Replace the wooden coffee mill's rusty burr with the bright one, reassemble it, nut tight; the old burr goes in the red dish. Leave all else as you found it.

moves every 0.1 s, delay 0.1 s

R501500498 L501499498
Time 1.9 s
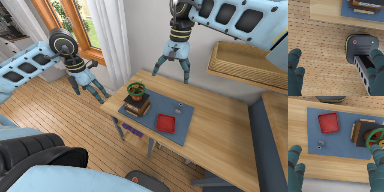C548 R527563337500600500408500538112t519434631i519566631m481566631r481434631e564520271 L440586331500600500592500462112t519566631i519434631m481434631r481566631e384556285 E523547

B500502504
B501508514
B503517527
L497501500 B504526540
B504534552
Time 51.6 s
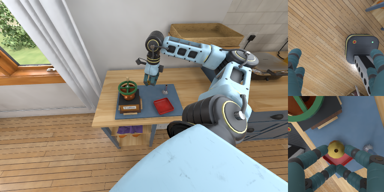C550 R510599358499600501542500591023t519481630i519520631m481506627r481494626e581554330 L385585213500600500570500572112t519566631i519434631m481434631r481566631e406555144 E454550

R563539507500521499500
R562541507500521499500
R562543507500521499500e524520459
R561544507500521499500e520517461
R559545507500520500500e516517463
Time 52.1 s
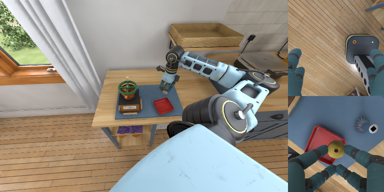C550 R537617362500600500569500573023t519481630i519520631m481506627r481494626e594565313 L385585213500600500570500572112t519566631i519434631m481434631r481566631e406555144 E454550

R557547506500518500500
R553549506500515499500
R543547504501512499500e505507483
R531543503501508499500e503504490 L500500499
R518534501501505499500e500504497
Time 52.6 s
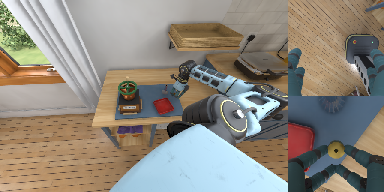C550 R558636364499600499583501556023t519481630i519520631m481506627r481494626e599570302 L384585213500600500570500572112t519566631i519434631m481434631r481566631e406555144 E454550

R509525500e499502501
R503514499
hold
Rt500515495
hold
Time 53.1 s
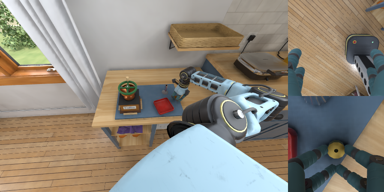C550 R561644365500600500585500553023t519481630i519520631m481506627r481494626e599571301 L384585213500600500570500572112t519566631i519434631m481434631r481566631e406555144 E454550

hold
hold
hold
R500501500
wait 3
Rt500507498i500487496m500496498r500504498
R500500499500499500500t500501500i500501500m500500501r500499500
Rt500498500i500502500m500502500r500498500
R501500499500500500500t500496500i500504500m500504500r500496500
Rt500489500i500509500m500515502r500485502
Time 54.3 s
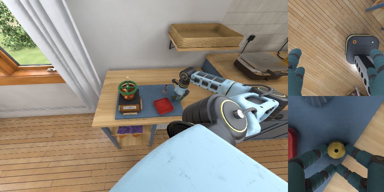C550 R561644365500600500584500553026t519480631i519522631m481507627r481492627e599571301 L384585213500600500570500572112t519566631i519434631m481434631r481566631e406555144 E454550

R501499500500500500500t500482500i500517500m500524504r500476504
R500492500t500488500i500512500m500523503r500477504
R499482499500500500500i500507500m500517502r500484502
R492467498500501500500r500491501e501499498
R484455497e500499501
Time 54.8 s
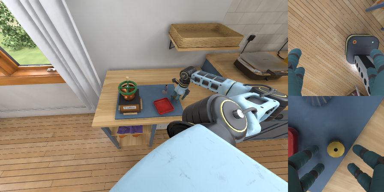C550 R561643365500600500585500553056t519464631i519536631m481529631r481471631e599570301 L384585213500600500570500572112t519566631i519434631m481434631r481566631e406555144 E454550

R471450496m500503500e497496510
R461449495500501500500e494494518
R452452494r500499500e491492525
R447454493499502500500e487490532
R445457493e483487537
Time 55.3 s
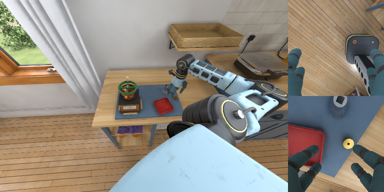C550 R549624364500600501585499552056t519464631i519536631m481536631r481465631e598569305 L384585213500600500570500572112t519566631i519434631m481434631r481566631e406555144 E454550

R444460492499502500500
R442461492500502501500
R441463492500502501500
R440464491500502501500
R440466491
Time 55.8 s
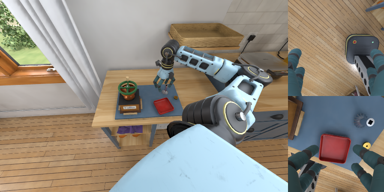C550 R526607361500600501587499550056t519464631i519536631m481536631r481464631e590562320 L384585213500600500570500572112t519566631i519434631m481434631r481566631e406555144 E454550

R439467491500502501500
R438469491500502501500
R437471491
R436473492500502501500e447463526
R435477492
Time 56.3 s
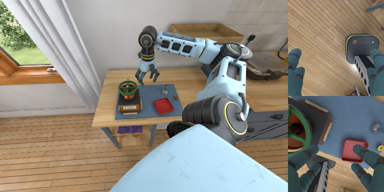C550 R501594358501600501588499548056t519464631i519536631m481536631r481464631e574548335 L385585213500600500570500572112t519566631i519434631m481434631r481566631e406555144 E454550

R437483492
R449495493500501501500
R464505495
R481508497
hold
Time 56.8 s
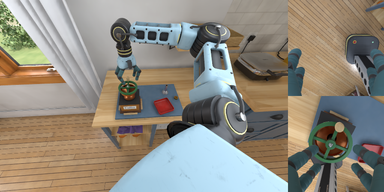C550 R480589355501600500589499546056t519464631i519536631m481536631r481464631e554538342 L385585213500600500570500572112t519566631i519434631m481434631r481566631e406555144 E454550

R499503499
hold
hold
hold
R501502500t500488500i500512500m500512500r500488500
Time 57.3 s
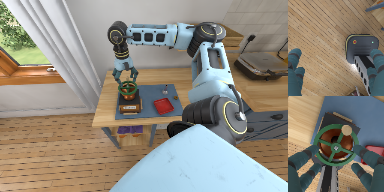C550 R476591355500600500589500546056t519464631i519536631m481536631r481464631e552538342 L385585213500600500570500572112t519566631i519434631m481434631r481566631e406555144 E454550

R501505500t500476500i500524500m500524500r500476500
R501508500499500500500t500475501i500528500m500528500r500471500
R501512500t500483500i500521499
R501520500t500491499
R501527499
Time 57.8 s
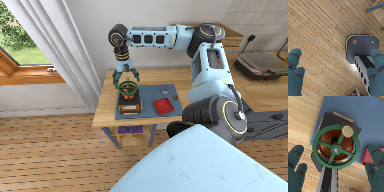C550 R476594355500600500589500546111t519437632i519564632m481564631r481436632e552539343 L385585213500600500570500572112t519566631i519434631m481434631r481566631e406555144 E454550

R501527499
R502523499
hold
R501507500
R501502500
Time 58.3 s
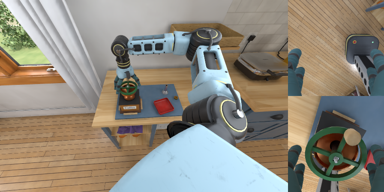C550 R476603355500600499589500546112t519434631i519566631m481566631r481433631e552542343 L385585213500600500570500572112t519566631i519434631m481434631r481566631e406555144 E454550

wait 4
R501499499
hold
hold
Rt500506500i500495500m500495500r500505500
R501499500
Ri500495500m500495500
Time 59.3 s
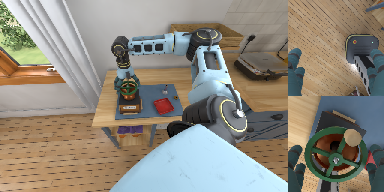C550 R476603355500600499589500546110t519437631i519564631m481564631r481436632e552542343 L385585213500600500570500572112t519566631i519434631m481434631r481566631e406555144 E454550

Rt500505500i500495500m500495500r500504500
Rt500505500i500495500m500495500r500504500
Rt500505500i500496500m500495500r500504500
Rt500499500i500501500m500501500r500504500
Rt500503501i500497501m500496501r500502501
Rt500509501i500488502m500488502r500509502
Rt500514502i500480503m500479503r500517503
R501494499t500515502i500477503m500477503r500520503
R501485499i500478502m500478502e501492498
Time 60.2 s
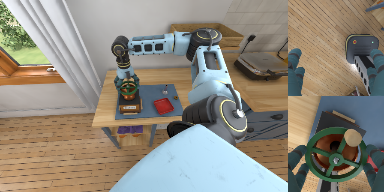C550 R476603355500600499589500546097t519444631i519557631m481557631r481443632e552542343 L385585213500600500570500572112t519566631i519434631m481434631r481566631e406555144 E454550

R503474501501501500500i500479502
R506465505501502500500r500519502
R516465515500506500500
R528475529500510500500
R539491541500514500500
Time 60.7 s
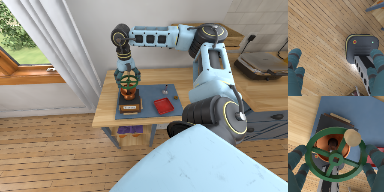C550 R479592358500600500591500542097t519444631i519557632m481557631r481443632e554539342 L385585213500600500570500572112t519566631i519434631m481434631r481566631e406555144 E454550

R545508548500518500500
R546522548500521500500
R545534546500523499500
R541543542501524499500
R537551537501524499500e509512498
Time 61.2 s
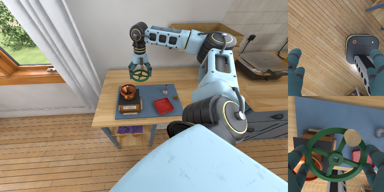C550 R496598376499600499599501517097t519444631i519557632m481557631r481443632e563544340 L385585213500600500570500572112t519566631i519434631m481434631r481566631e406555144 E454550

R532557532501524499500
R527562527501523500500
R522566521501522500500
R517569515501520500500
R511566510501517500500
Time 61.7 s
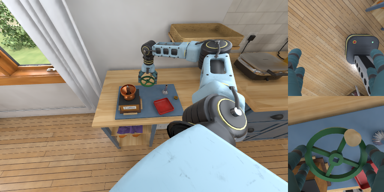C550 R506619388500600499599500488097t519444631i519557632m481557631r481443632e564549340 L385585213500600500570500572112t519566631i519434631m481434631r481566631e406555144 E454550

R507559505501513500500
R504547502501508500500
R502533500
R501520499501502500500
R500510498
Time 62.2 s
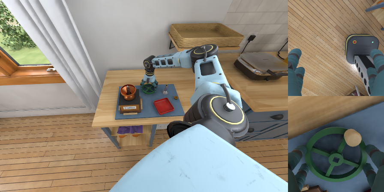C550 R509643390500600499596500471097t519444631i519557632m481557631r481443632e559555342 L385585213500600500570500572112t519566631i519434631m481434631r481566631e406555144 E454550

hold
hold
hold
hold
R500500499500499500500t500507501i500490502m500489502r500509502
Rt501500500i500500501m500499500r500500501
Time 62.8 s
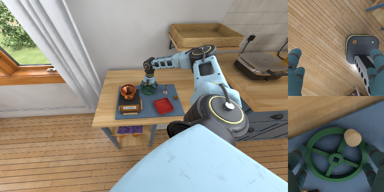C550 R509645390500600500595500470097t519444631i519557632m481557631r481443632e558556342 L385585213500600500570500572112t519566631i519434631m481434631r481566631e406555144 E454550

Rt500498500i500502500m500502500r500498500
R501498499t500496500i500504500m500504500r500496500
R501492500t499491500i500507500m500508500r500494500
R501482500r500494499
R500466499500499500500
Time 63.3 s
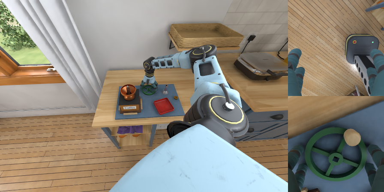C550 R509644390500600499596500471107t519438631i519562632m481562631r481438632e559555342 L385585213500600500570500572112t519566631i519434631m481434631r481566631e406555144 E454550

R500451498500497500500t500499500
R498441496500493500500
R495435493500489500500
R490434488500485500500
R485435483500482500500
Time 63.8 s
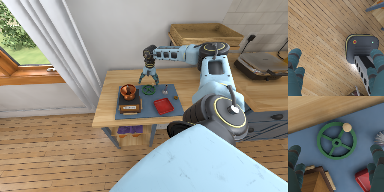C550 R508626390500600500597500477112t519434631i519566631m481566631r481434631e564552340 L385585213500600500570500572112t519566631i519434631m481434631r481566631e406555144 E454550

R480439477500480499500
R475443472500479499500
R470449465499478499500
R465456460499478500500
R461465456499479500500e482484505
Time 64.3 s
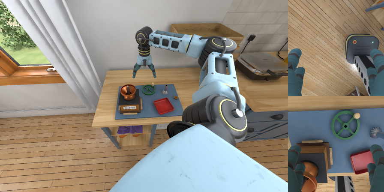C550 R500602381500600501600500503112t519434631i519566632m481566631r481434631e565547340 L385585213500600500570500572112t519566631i519434631m481434631r481566631e406555144 E454550

R458474453499480500500e477483506
R456485450499481500500
R457495450499483500500
R464507459500487500500
R474515470499491500500
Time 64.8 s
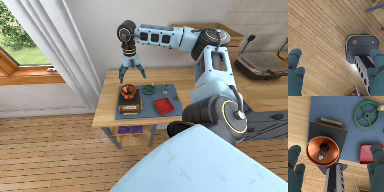C550 R483592363500600500595500531112t519434631i519566632m481566631r481434631e557541342 L385585213500600500570500572112t519566631i519434631m481434631r481566631e406555144 E454550

R486515482499495501500
R494509491
hold
hold
hold
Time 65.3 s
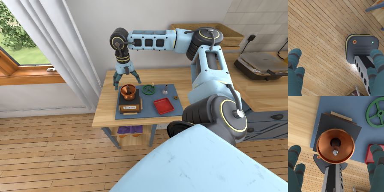C550 R476596355500600500592500538112t519434631i519566632m481566631r481434631e552541343 L385585213500600500570500572112t519566631i519434631m481434631r481566631e406555144 E454550

hold
R501510499t500511500i500489499m500489500r500511500
R501520499t500505502i500495502m500494502r500506502
R501528499t500504500i500497499m500496500r500504500
R501530499t500504499i500498499m500497499r500503499
R500525499t500503499i500499499m500498499r500502499
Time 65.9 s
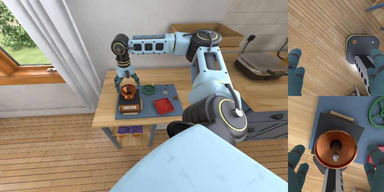C550 R476601355500600500592500538105t519440632i519560632m481560632r481441632e552543343 L385585213500600500570500572112t519566631i519434631m481434631r481566631e406555144 E454550

R500519499501500500500t500504499i500497499m500497499r500503499
R501511499t500501500i500498500m500499500r500501500
R501506499t500506501i500492501m500492501r500508501
Rt500501500i500497500m500498500r500501500
hold
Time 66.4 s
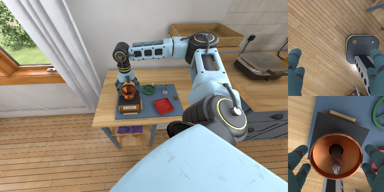C550 R476609355500600500592500538092t519446631i519555632m481555632r481446632e552545344 L385585213500600500570500572112t519566631i519434631m481434631r481566631e406555144 E454550

hold
Rt500505500i500497500m500496500r500504500
Ri500496500
Rt500506500m500495500
Rt500505500i500496500m500496500r500504500
Rt500505500i500496500m500496500r500504500
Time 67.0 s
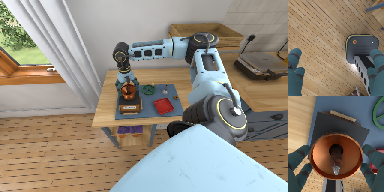C550 R476609355500600500592500538084t519451631i519551631m481551631r481449631e552545344 L385585213500600500570500572112t519566631i519434631m481434631r481566631e406555144 E454550

Rt499500500i500496500m500501500r500504500
Rt500499500i500496500m500501500r500504500
Ri500501500r500504500
Rt500504500i500497500m500496500r500503500
Rt500508501i500491501m500490501r500508501
Rt500511500i500485500m500484500r500514500
Ri500485500r500515500
R501498500r500514500
R501490500
R501480500m500486501e499492499
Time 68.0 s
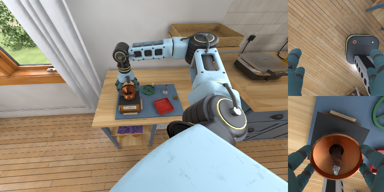C550 R476609355500600500592500538078t519454631i519548631m481549631r481454631e552545344 L385585213500600500570500572112t519566631i519434631m481434631r481566631e406555144 E454550

R501466499e500487498
R501455499
R501447499
R501444499
R501444502500502500500
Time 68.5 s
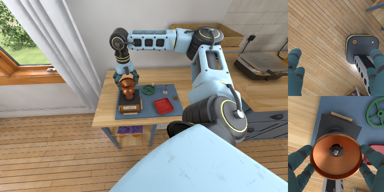C550 R476594355500600500592500538078t519454631i519548631m481549631r481454631e552541343 L385585213500600500570500572112t519566631i519434631m481434631r481566631e406555144 E454550

R501447506500503500500
R503461517500505500500
R505480530500507500500
R507504542500510500500
R508523549500513500500e494505502
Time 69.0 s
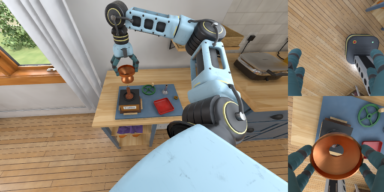C550 R477578361500600500595500533078t519454631i519548631m481549631r481454631e550536342 L385585213500600500570500572112t519566631i519434631m481434631r481566631e406555144 E454550

R508539549500516500500
R508548546501518500500
R508554541501518500500
R507558536501518500500
R506562530501518500500
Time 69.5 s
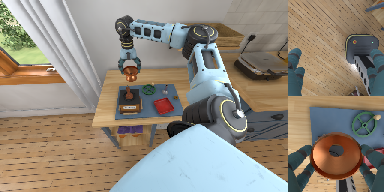C550 R479594380500600499599500511078t519454631i519548631m481549631r481454631e548540343 L385585213500600500570500572112t519566631i519434631m481434631r481566631e406555144 E454550

R505564525501518500500
R504565519501516500500
R504564514501514500500
R503557509501510500500e487518502
R502547504501507500500
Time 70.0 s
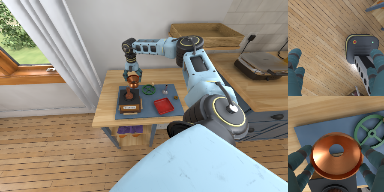C550 R481619389500600499599500488078t519454631i519548631m481549631r481454631e543548345 L385585213500600500570500572112t519566631i519434631m481434631r481566631e406555144 E454550

R502534501
R502524499501502500500
R501513499
R501506499
hold
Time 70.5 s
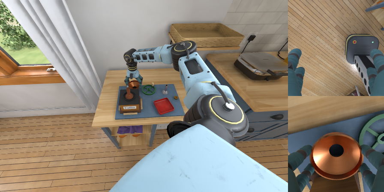C550 R481632390500600500599500483078t519454631i519548631m481549631r481454631e540553346 L385585213500600500570500572112t519566631i519434631m481434631r481566631e406555144 E454550

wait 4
R500500499
hold
hold
hold
R501500499t500507500i500489500m500490500r500510500
R501500499500499500500t500502500i500496500m500497500r500503500
Rt500499500i500501500m500501500r500499500
R501499499500500500500t500497500i500503500m500503500r500497500
